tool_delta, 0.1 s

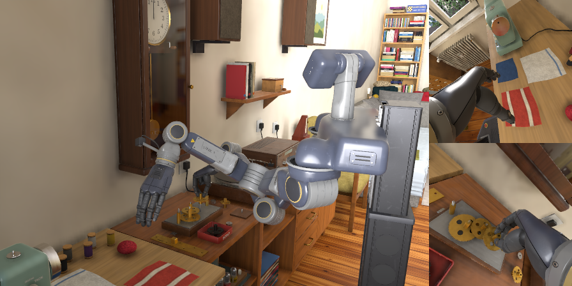R -46 594 1531, -5 100 1, -90 -5 43, 4, tips 14 35 124, 23 57 126, 6 50 125, -10 43 56, -22 42 51. L -179 461 1046, -7 99 14, 32 -11 94, 96, tips 15 12 123, 21 -106 124, 4 -106 125, -13 -107 122, -28 -104 102. Base. Camera 709, 0 24 97, 100 -2 0

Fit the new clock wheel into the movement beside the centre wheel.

R500499515500500500496t501509498i498493497m500498499r500499501l501500501 L500500500t500500500 B500500500
